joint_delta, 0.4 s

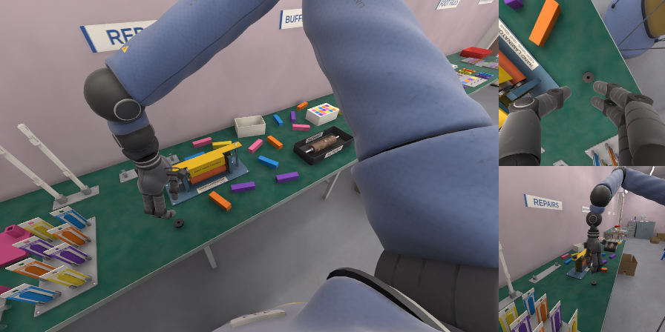R joints 119 11 -112 125 -60 15 51, 534 78 869, 0 1 -100, -87 49 1, 37, tips 0 -31 177, 15 29 178, -15 29 178. Torso joints 552. Base. Camera 132 -33 1370, 66 -26 -71, -36 -93 0

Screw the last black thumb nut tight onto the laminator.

R466482470516522442348500t500499500i500500500m500500500 B500500500
